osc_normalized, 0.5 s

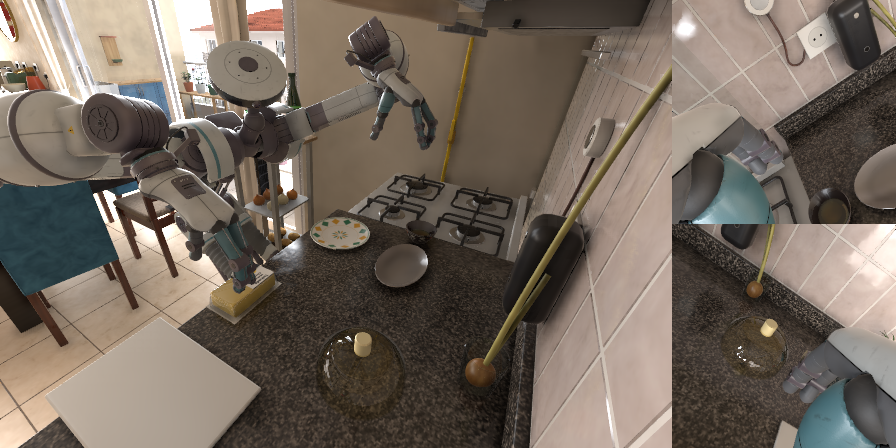R 591 -518 179, 1 0 -100, 100 -1 1, 109, tips 21 -6 154, 30 123 155, 6 124 154. L 694 16 294, 0 0 -100, -100 0 0, 119, tips 22 14 152, 30 -130 154, 6 -130 154. Camera 978 -771 510, -44 74 -51, 85 53 2

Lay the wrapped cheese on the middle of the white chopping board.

[-0.295, 0.468, -0.430, 0.000, 0.005, -0.017, -0.78, 0.000, -0.036, -0.012, 0.000, 0.017, -0.011, 0.000, -0.004, 0.000, 0.000, 0.000, 0.000, 0.000, 0.000, 0.000, -1.00, 0.000, 0.000, 0.000, 0.000, 0.000, 0.000, 0.000, 0.000, 0.000]
